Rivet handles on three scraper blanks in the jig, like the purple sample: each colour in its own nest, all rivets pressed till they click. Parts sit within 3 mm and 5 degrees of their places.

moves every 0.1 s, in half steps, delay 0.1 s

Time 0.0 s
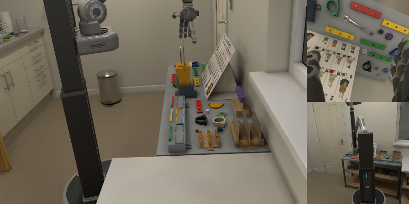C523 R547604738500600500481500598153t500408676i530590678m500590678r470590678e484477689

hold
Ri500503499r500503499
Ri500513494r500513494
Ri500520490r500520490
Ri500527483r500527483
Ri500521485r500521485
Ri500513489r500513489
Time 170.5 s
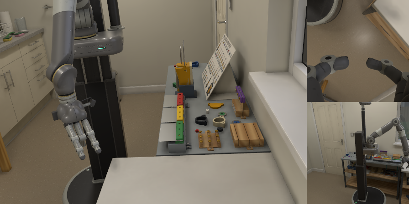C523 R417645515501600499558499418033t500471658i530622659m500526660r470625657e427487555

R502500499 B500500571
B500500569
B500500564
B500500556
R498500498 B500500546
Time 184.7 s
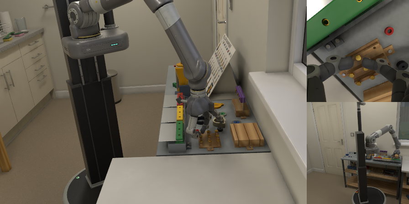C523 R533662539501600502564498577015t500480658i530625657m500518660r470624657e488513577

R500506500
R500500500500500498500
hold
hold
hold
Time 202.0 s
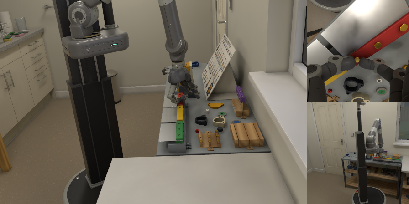C523 R519653610499600500573500568006t500483658i530612668m500512660r470601673e495489621

Rt500496500m500504500
Ri500506495m500505500r500512493
Ri500507495r500517489
Ri500505496r500518488
Ri500505496r500512491
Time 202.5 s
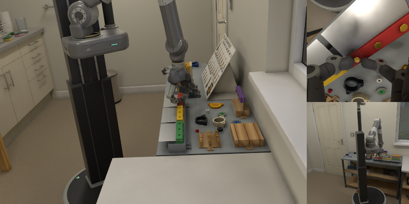C523 R519653610499600500573500568013t500480658i530613667m500516660r470607670e495489621

R498492500i500507494r500507494
R498482496i500507494r500504496
R501476484
R504476466i500503497
R506478439500498500500
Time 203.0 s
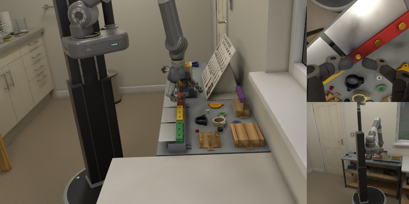C523 R519650609500600500573500568015t500479658i530623658m500518660r470624658e494486621

R509480417500496500500r500501500
R508482407502496498500e483498447
R508486403e482502445
R508488403500496500500
R510490403500496500500
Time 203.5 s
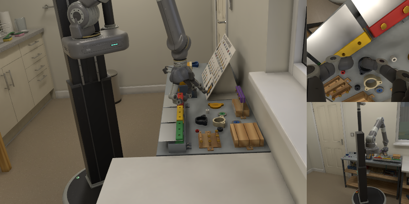C523 R521645587501600501571499570015t500479658i530625657m500518660r470625657e489485608

R510492403500498498500
R510494403500498498500
R512500405500498500500
R516510405
R518524409
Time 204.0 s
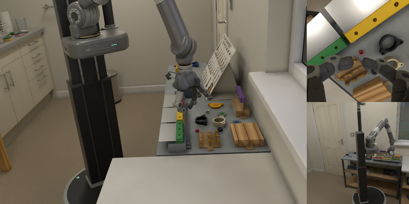C523 R524643560501600501569498572015t500479658i530625657m500518660r470625657e485489593

R520536413e509560455
R521544417500498498500e511568457
R521550422e509574457
R520552433e506572462
R515552447
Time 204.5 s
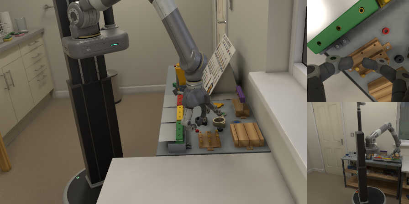C523 R529652538501600502568498573015t500479658i530625657m500518660r470625657e487507580

R508544469
R505532492
R502516500
hold
hold
